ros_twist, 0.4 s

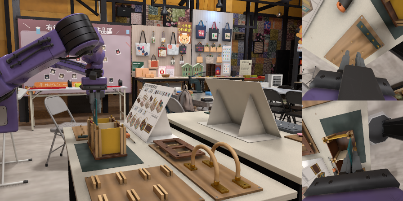R 406 -85 195, 0 -1 -100, -99 11 0, 7. L 503 254 118, 0 0 -100, -88 -48 0, 22. Base. Camera 143 -1082 363, 46 88 -14, 89 -46 0

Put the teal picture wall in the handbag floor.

right_twist: {linear: {x: 0.001, y: 0.000, z: -0.025}, angular: {x: 0.00, y: 0.00, z: 0.00}}
right_gripper: {position: 0.000}
left_twist: {linear: {x: 0.000, y: 0.000, z: 0.000}, angular: {x: 0.00, y: 0.00, z: 0.00}}
left_gripper: {position: 0.022}
cmd_vel: {linear: {x: 0.000, y: 0.000}, angular: {z: 0.000}}
